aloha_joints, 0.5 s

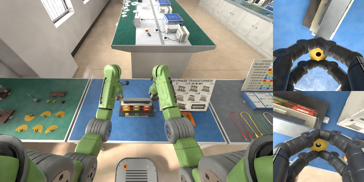R joints -8 -3 74 35 130 135 -152, 544 -136 1033, 0 0 -100, 33 -94 0, 0, tips 19 -2 145, 18 6 145, -18 6 146, -18 -7 145. L joints -8 8 46 63 111 158 142, 546 132 1036, 0 0 -100, -92 -39 0, 0, tips 20 2 145, 18 -5 145, -18 -6 144, -18 5 145. Torso joints 835. Base. Head 0 52. Camera 109 0 1675, 61 0 -79, 0 -100 0
[-0.139, 0.132, 0.805, 1.097, 1.944, 2.756, 2.479, 0.00, 0.020, 0.002, 0.145, 0.018, -0.005, 0.145, -0.018, -0.006, 0.144, -0.018, 0.005, 0.145, -0.132, -0.051, 1.298, 0.610, 2.266, 2.353, -2.649, 0.00, 0.019, -0.002, 0.145, 0.018, 0.006, 0.145, -0.018, 0.006, 0.146, -0.018, -0.007, 0.145, 0.835, 0.000, 0.000, 0.000, 0.000, 0.909]

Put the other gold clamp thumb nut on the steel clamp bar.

[-0.139, 0.124, 0.804, 1.096, 1.974, 2.723, 2.510, 0.00, 0.018, -0.006, 0.141, 0.018, 0.009, 0.138, -0.018, 0.006, 0.139, -0.018, -0.009, 0.138, -0.131, -0.055, 1.300, 0.613, 2.267, 2.352, -2.649, 0.00, 0.018, 0.006, 0.140, 0.018, -0.008, 0.139, -0.018, -0.008, 0.138, -0.018, 0.008, 0.139, 0.835, 0.000, 0.000, 0.000, 0.000, 0.909]
